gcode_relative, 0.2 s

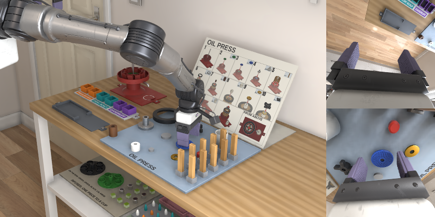R 304 -640 51, 0 0 -100, -100 2 0, 71. L 378 -30 387, 0 0 -100, -12 -99 0, 94. Base. Camera -989 -1202 837, 80 41 -44, 46 -89 1

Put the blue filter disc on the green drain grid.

T1 G91 G1 X-0.7 Y0.3 Z-14.9 A-0.1 B0.2 C0.0 S70.8
